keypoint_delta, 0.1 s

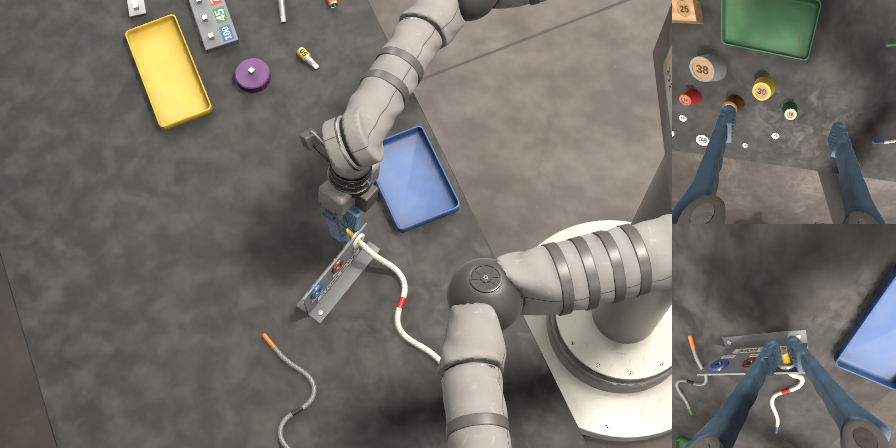R -94 1632 666, -11 98 -14, 61 17 77, 9. L 94 1520 117, 0 100 0, -39 0 92, 124. Camera 1705, -6 92 38, 100 7 0

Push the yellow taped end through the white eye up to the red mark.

R500500500503500503497499496 L500500500
